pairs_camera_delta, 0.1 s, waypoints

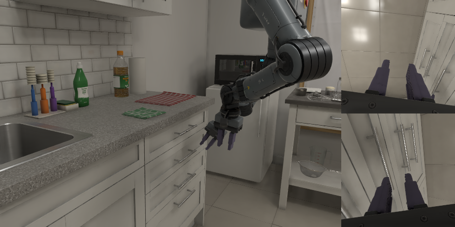R 174 158 1406, -49 77 42, 72 62 -30, 27. L 211 119 1080, -4 91 41, -82 -27 50, 33. Base. Camera 1220, 1 -97 -24

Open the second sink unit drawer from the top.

R: position x=-46 y=+23 z=+39 rotation rx=+5.1 ry=-0.9 rz=+3.7 | L: position x=+0 y=-1 z=+0 | base forward=+1 left=+0 turn_left=+0.0
